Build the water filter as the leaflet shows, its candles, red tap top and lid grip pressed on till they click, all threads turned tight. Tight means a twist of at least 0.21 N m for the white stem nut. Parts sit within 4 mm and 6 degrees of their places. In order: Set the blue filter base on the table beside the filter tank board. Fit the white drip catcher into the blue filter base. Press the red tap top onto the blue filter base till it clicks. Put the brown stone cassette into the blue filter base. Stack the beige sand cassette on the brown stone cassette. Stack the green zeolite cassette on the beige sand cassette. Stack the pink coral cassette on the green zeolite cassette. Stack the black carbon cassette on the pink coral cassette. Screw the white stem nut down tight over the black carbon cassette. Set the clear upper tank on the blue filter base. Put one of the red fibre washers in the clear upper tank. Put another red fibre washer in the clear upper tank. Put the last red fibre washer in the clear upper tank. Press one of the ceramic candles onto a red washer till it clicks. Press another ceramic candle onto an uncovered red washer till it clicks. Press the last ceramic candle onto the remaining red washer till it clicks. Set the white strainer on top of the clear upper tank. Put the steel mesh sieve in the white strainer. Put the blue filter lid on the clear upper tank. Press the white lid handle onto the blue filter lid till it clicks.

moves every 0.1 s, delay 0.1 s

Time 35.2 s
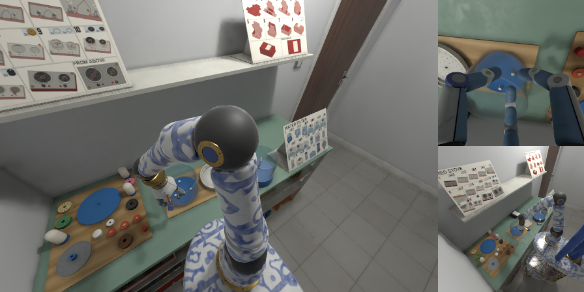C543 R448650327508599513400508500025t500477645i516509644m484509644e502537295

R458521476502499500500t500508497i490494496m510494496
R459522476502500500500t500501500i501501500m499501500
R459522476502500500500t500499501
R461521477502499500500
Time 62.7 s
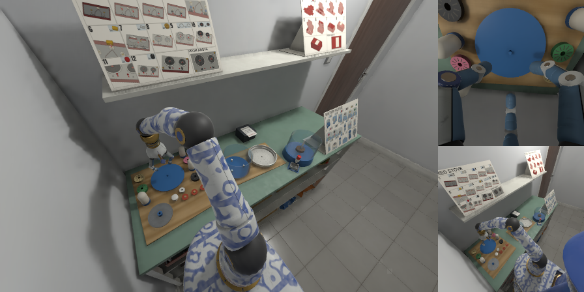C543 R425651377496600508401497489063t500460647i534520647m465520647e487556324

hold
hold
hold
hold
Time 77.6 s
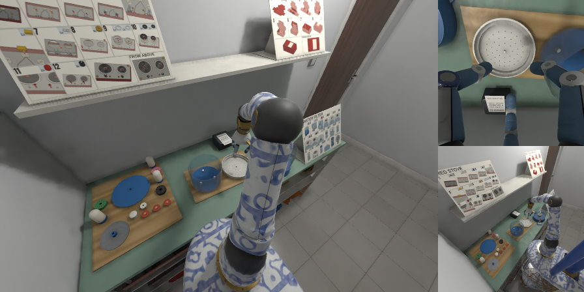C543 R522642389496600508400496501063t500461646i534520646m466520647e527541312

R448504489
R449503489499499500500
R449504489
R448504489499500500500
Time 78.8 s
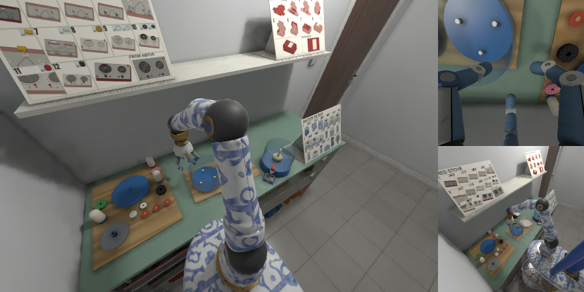C543 R455648374499600504400499501063t500461646i534520646m466520647e505545317

R450510489499499500500
R450512489
R450514489
R451514489500500501500
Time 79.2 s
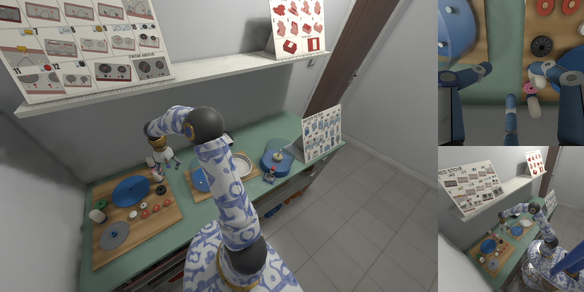C543 R433653369499600502400499500063t500461646i534520646m466520647e492552322

R450514489
R451515489500500500500
R451516489499500500500
R451516490
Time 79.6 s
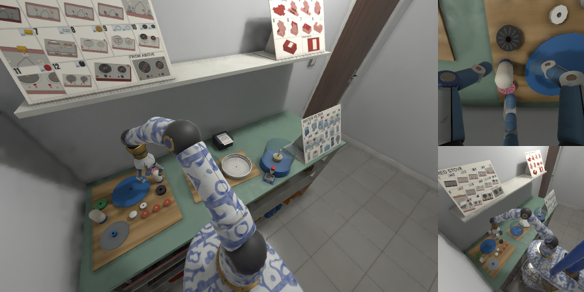C543 R410659364500600501400500500063t500461646i534520646m466520647e477562325

R452517489
R454517489500500501500
R463514492
R475510496
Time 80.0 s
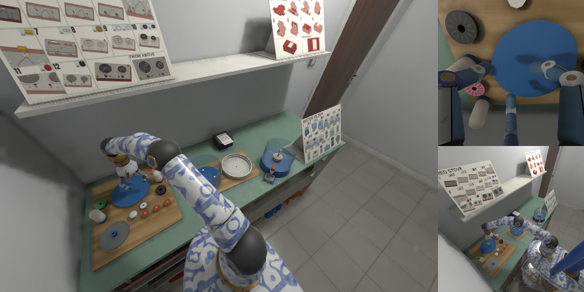C543 R388667359501600500400501500063t500461646i534520646m466520647e459582324

R487505498
hold
hold
R501499501500500500500
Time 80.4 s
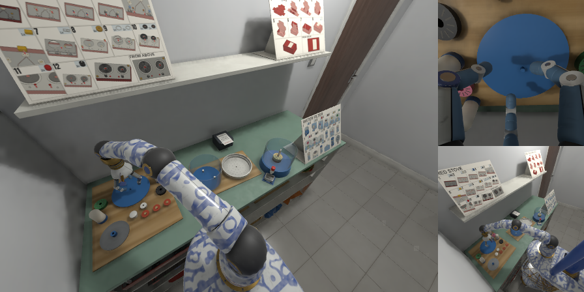C543 R385669358500600501400500500063t500461646i534520646m466520647e456586323

hold
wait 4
R501499501
hold
hold
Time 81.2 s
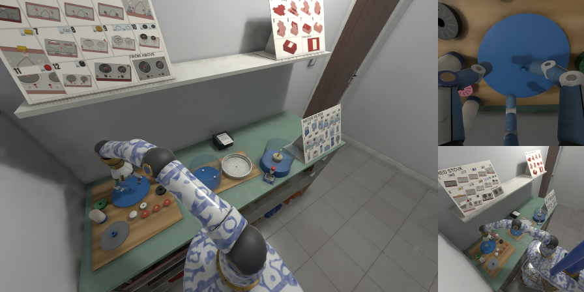C543 R385669358500600500400500500063t500461646i534520646m466520647e456586323

hold
B500502500
B500509500
B500518500
B500527500
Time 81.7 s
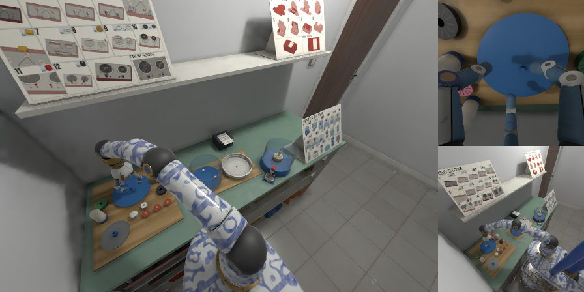C543 R385669358500600500400500500063t500461646i534520646m466520647e455586322

R499500499 B500534500
B500540499
B500543499
B500544500
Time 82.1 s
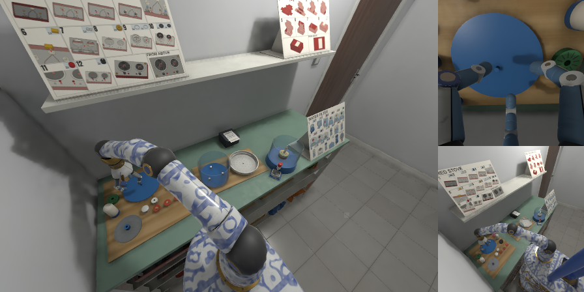C543 R385669358500600500400500500063t500461646i534520646m466520647e454586322

B500543500
B499540500
B499535500
B500528500
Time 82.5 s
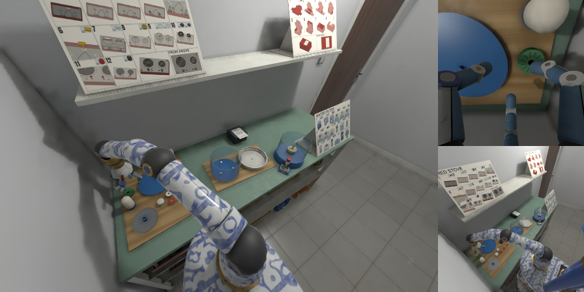C543 R385669358500600500400500500063t500461646i534520646m466520647e455586322

B500518500
B500508499
hold
hold
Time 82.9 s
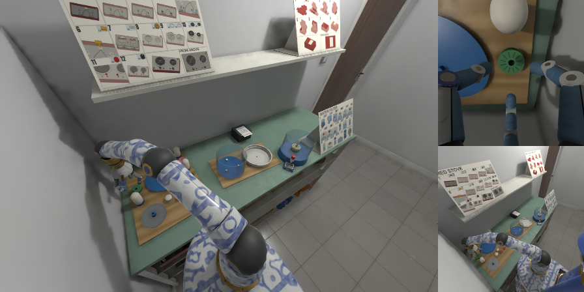C543 R385669358500600500400500500063t500461646i534520646m466520647e456586323

hold
hold
hold
R500512499
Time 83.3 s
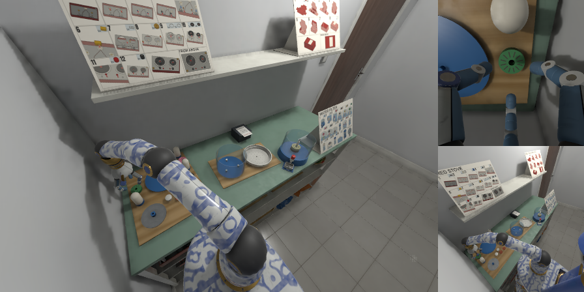C543 R385669358500600500400500500063t500461646i534520646m466520647e456586323

R499524499
R499529500
R500529500t500502500i498499500m503498500
R500523499t500508500i493496500m507496500
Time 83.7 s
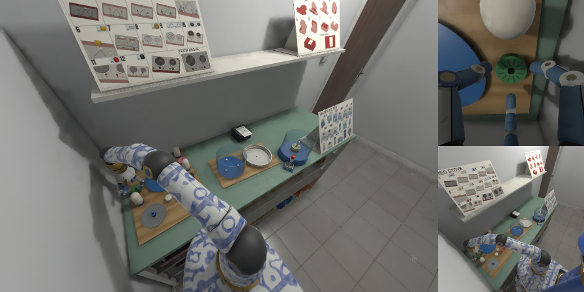C543 R385681358500600500400500500062t500461646i534520646m466520647e454592324

R499516499t500501500i499499500m502499500
R500508500t500504499i494496499m506496498
Rt500503500i498499500m503498500
Ri496498500m504498500
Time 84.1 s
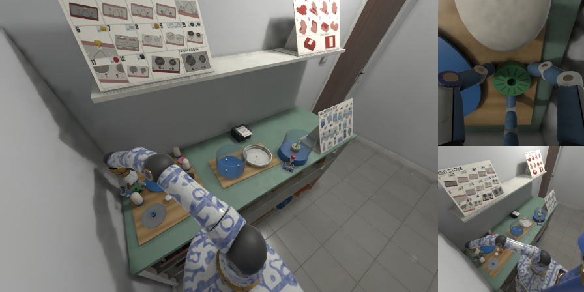C543 R385685358500600500400500500051t500466646i529517646m471516646e454594325

Rt500499500i500500501m500500501
Rt500502499i495497498m505497498
Rt500506498i490494496m510494496
Rt500509497i487493495m512493495
Rm511494496
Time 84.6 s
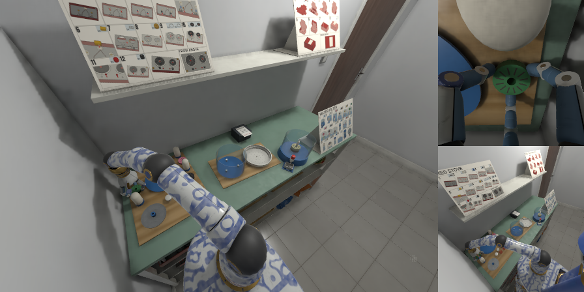C543 R385685358500600500400500500049t500466646i528516646m472515646e454594325

Ri489494497m511495497
Rt500508498
hold
hold
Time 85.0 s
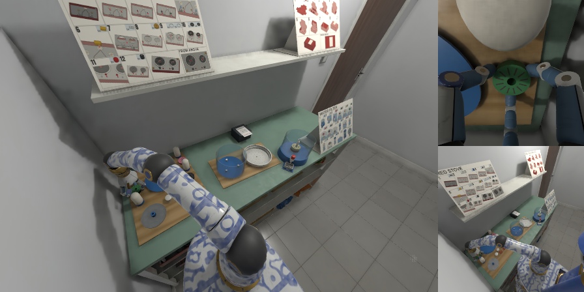C543 R385685358500600500400500500048t500467646i528516646m472515646e454594325

hold
hold
R499500499
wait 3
R504485501
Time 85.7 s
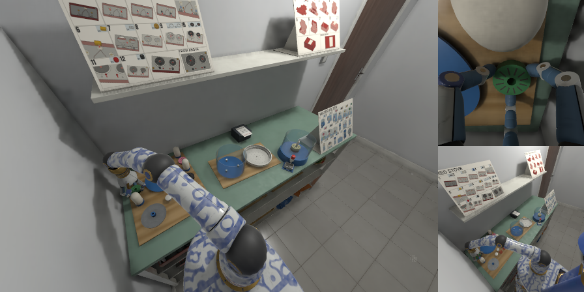C543 R384685358500600500400500500048t500467646i528516646m472515646e454594324

R510473502
R527475504
R543481508
R552484510
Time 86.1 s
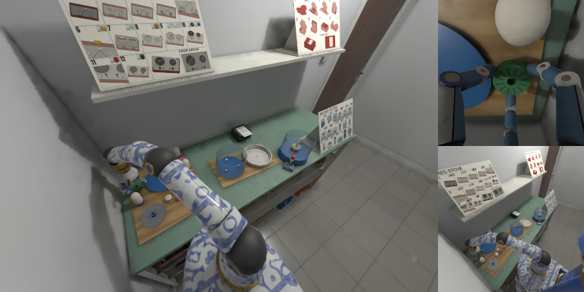C543 R390677359500600501400500500048t500467646i528516646m473515646e459584325

R554486510
R554488509
R553488509
R553487510
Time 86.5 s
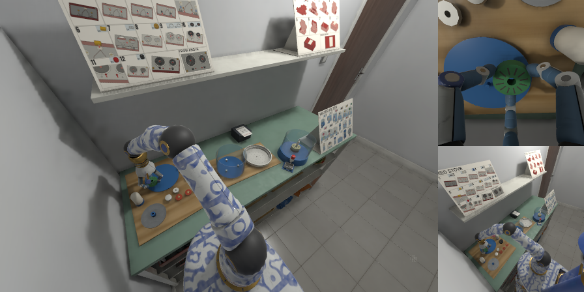C543 R416670363499600501400499500048t500467646i528516646m473515646e478563327

R554487510
R554488510
R554488510
R553487510
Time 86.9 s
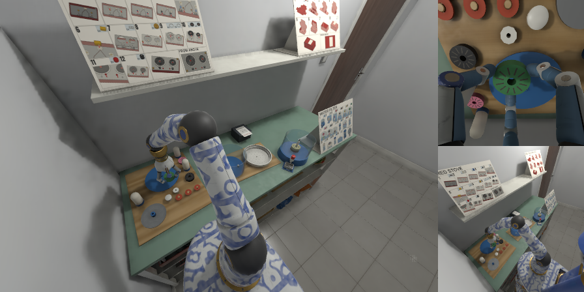C543 R436665367499600501400499500048t500467646i528516646m473515646e490555325

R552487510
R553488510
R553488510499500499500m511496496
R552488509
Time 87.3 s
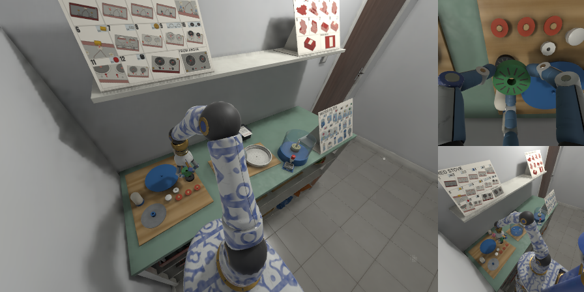C543 R463659372499600501400499500048t500467646i528516646m473515646e506547320

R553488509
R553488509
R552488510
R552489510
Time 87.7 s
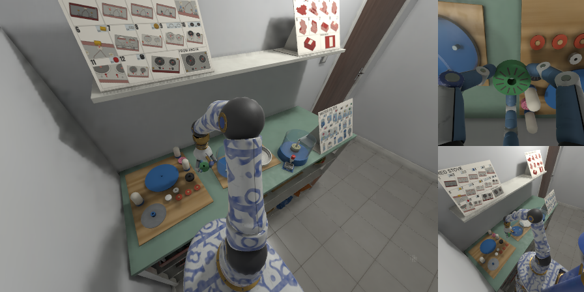C543 R484654376499600500400499500048t500468646i529516646m473515646e514543317

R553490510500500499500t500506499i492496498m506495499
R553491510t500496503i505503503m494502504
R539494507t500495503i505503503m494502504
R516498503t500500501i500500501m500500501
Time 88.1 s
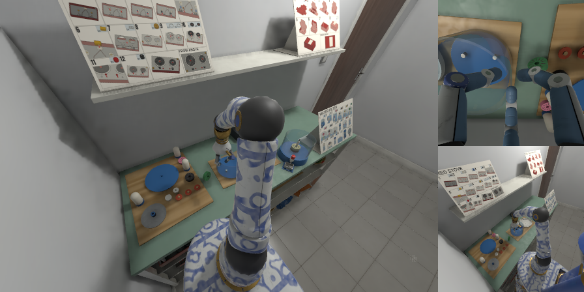C543 R509650380499600500400499500029t500474645i518510644m481511644e523542313

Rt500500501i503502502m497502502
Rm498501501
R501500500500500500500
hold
